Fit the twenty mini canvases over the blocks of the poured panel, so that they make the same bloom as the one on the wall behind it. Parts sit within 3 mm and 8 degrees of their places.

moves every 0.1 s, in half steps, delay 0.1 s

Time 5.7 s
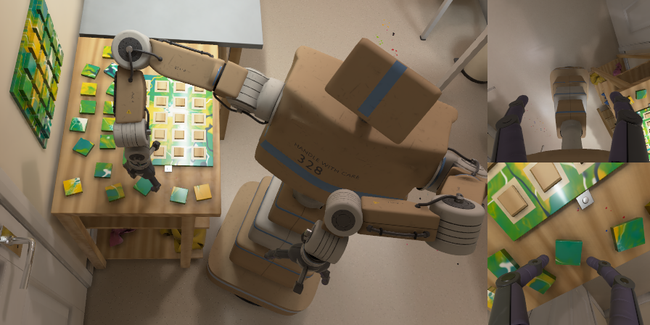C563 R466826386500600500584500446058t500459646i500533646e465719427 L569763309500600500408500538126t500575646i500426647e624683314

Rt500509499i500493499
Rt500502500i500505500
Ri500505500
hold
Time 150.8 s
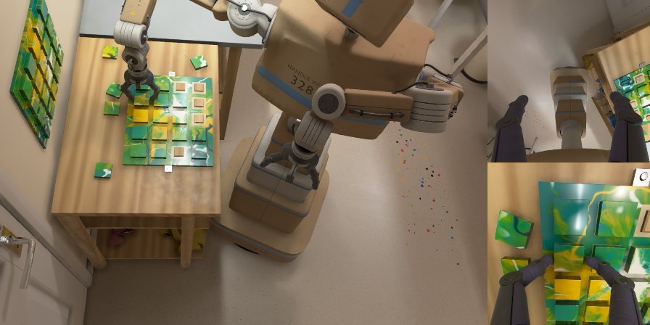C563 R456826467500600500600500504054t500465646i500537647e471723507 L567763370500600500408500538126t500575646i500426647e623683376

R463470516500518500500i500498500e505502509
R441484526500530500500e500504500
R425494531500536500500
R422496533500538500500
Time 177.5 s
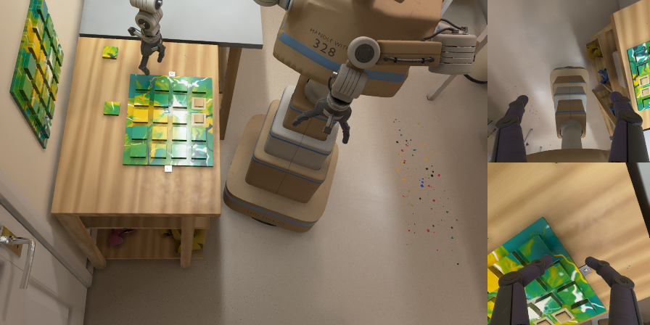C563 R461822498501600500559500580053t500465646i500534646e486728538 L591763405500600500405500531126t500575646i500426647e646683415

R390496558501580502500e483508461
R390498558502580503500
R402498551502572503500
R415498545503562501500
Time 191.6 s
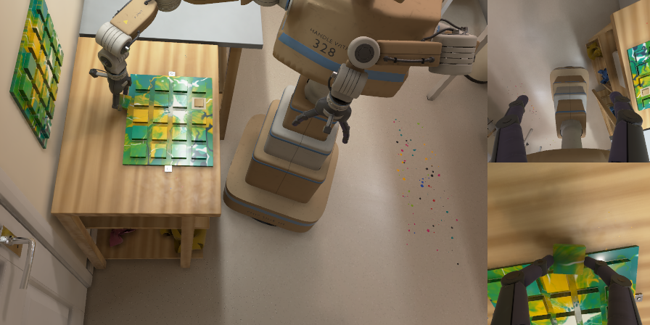C563 R446823460499600500526500596045t500469646i500530646e478731498 L591763406500600500405500531126t500575646i500426647e647683415

R621494519499570498500
R632498522499576498500
R635500523498578497500
R635500523500578496500
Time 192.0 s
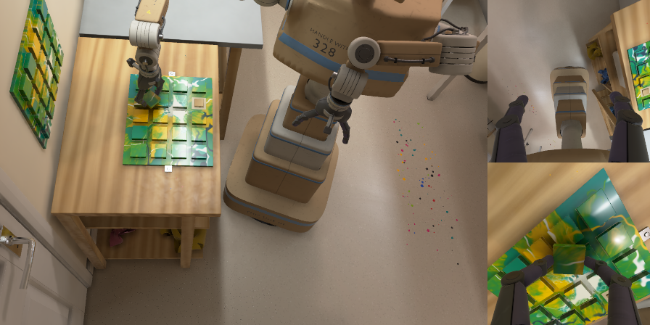C563 R469822463498600500567502575045t500469646i500530646e478731510 L592763405500600500405500531126t500575646i500426647e647683415

R634500521500578496500
R631500520500574496500
R622500521502570495500
R597506517502556495500
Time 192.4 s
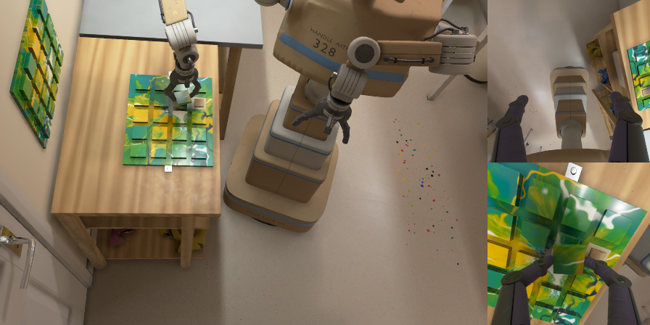C563 R498822467498600499598502522045t500469646i500530646e478732511 L592763405500600500405500531126t500575646i500426647e646683415

R566512511502536495500
R534512508501518497500
R515512506
R506508503
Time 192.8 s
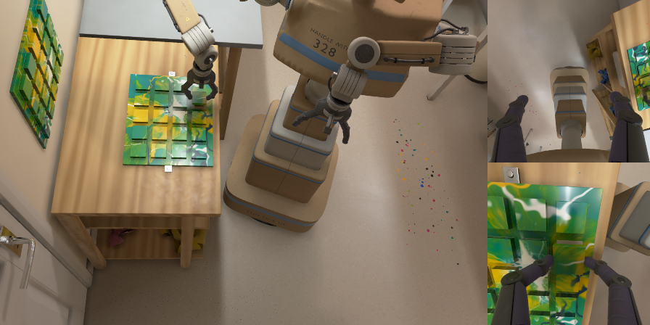C563 R506825469499600499600501505045t500469646i500530646e478734507 L591763405500600500405500531126t500575646i500426647e646683415

hold
hold
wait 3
R500498500
hold
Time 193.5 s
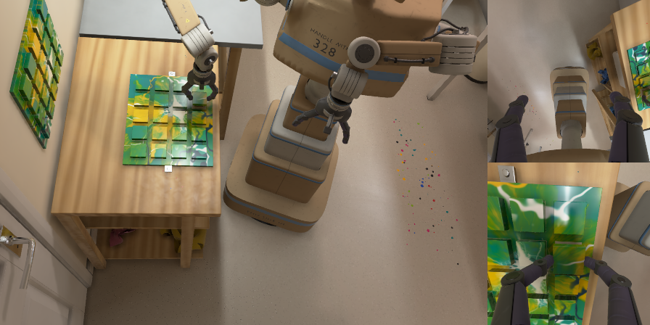C563 R507825469500600500600500505045t500469646i500530646e478734507 L591763405500600500405500531126t500575646i500426647e646683415

hold
hold
R502506499
R502514499
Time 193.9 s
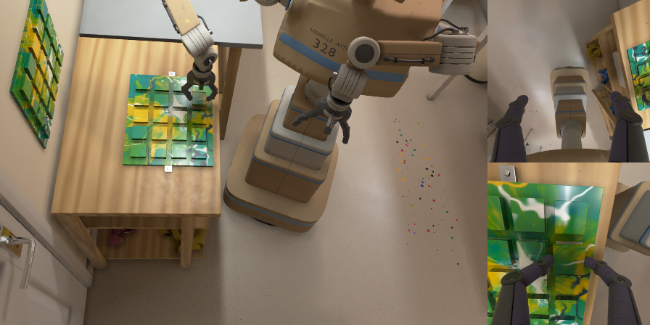C563 R506826469500600500600500505045t500469646i500530646e478734507 L591763405500600500405500531126t500575646i500426647e646683415

R502516499
R503512501500500500500
R504508502
R503504501
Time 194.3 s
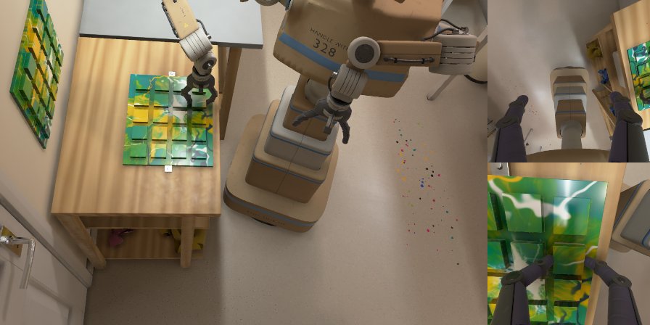C563 R506830468500600500600500505045t500469646i500530646e478736506 L591763405500600500405500531126t500575646i500426647e646683415

R503500501
R503498501
hold
hold
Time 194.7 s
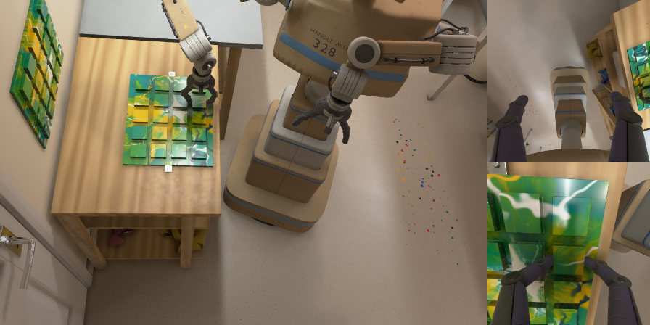C563 R506830468500600500600500505045t500469646i500530646e478736506 L591763405500600500405500531126t500575646i500426647e646683415

Rt500506499i500491498
Rt500501500i500499500
Rt500498500i500502500
Rt500497500i500503500
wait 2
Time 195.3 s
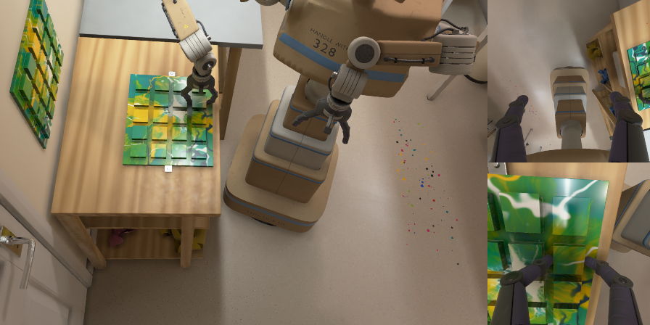C563 R506830468500600500600500505050t500467646i500534647e478736506 L592763405500600500405500531126t500575646i500426647e646683415

R501490502
R501476502t500497500
R502456499
R503436498t500499500
R502432496
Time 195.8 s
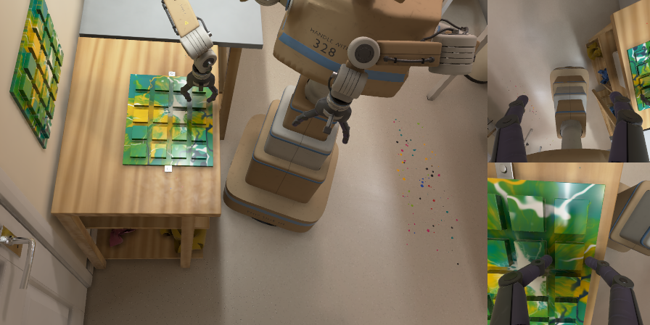C563 R506826468500600500600500505052t500465646i500534647e478734507 L591763405500600500405500531126t500575646i500426647e646683415

R502438495
R501442490e497472490
R501444490e498456488 Le497500502
R499440487e499444487 Le498502504
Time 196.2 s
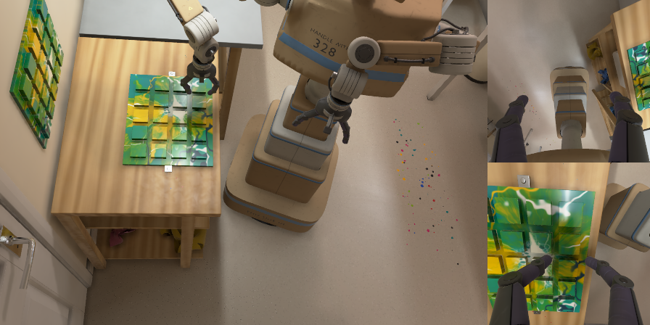C563 R506812467500600499600500505053t500465646i500534647e477729507 L592763405500600500405500531126t500575646i500426647e646683415

R500434484e501442490
R499436482e505448488
R499452487e506462490
R500470491e503478494
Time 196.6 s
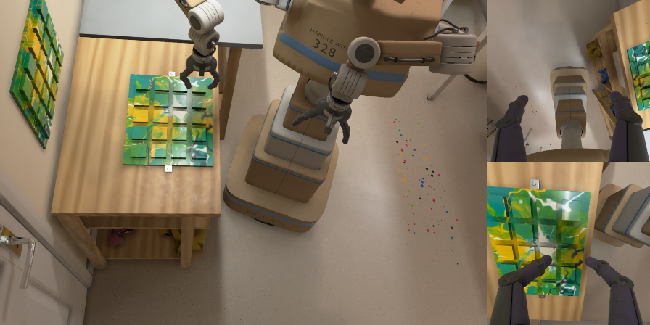C563 R506800464500600500600500505053t500465646i500534647e478718505 L592763405500600500405500531126t500575646i500426647e646683415

hold
R502494499
hold
hold
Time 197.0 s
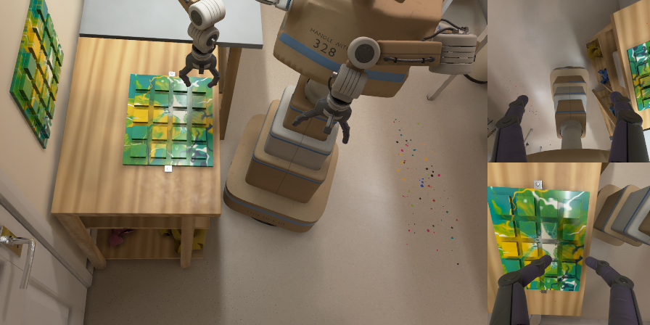C563 R505797462500600500600500505053t500465646i500534647e478715505 L591763405500600500405500531126t500575646i500426647e646683415

hold
hold
hold
hold
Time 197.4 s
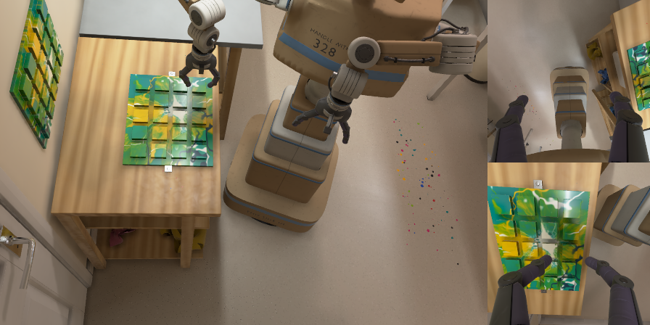C563 R505796462500600500600500505053t500465646i500534647e478715504 L591763405500600500405500531126t500575646i500426647e646683415

hold
hold
hold
hold
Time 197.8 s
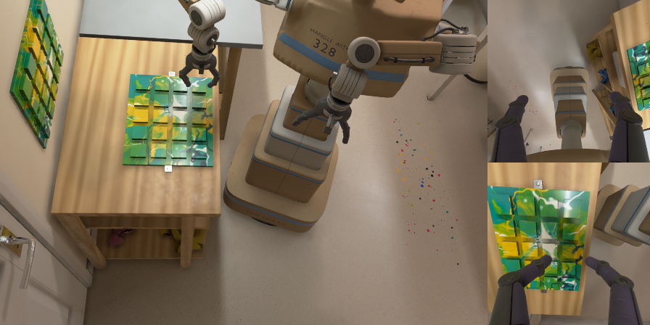C563 R505796462500600500600500505053t500465646i500534647e478715504 L591763405500600500405500531126t500575646i500426647e646683415

done
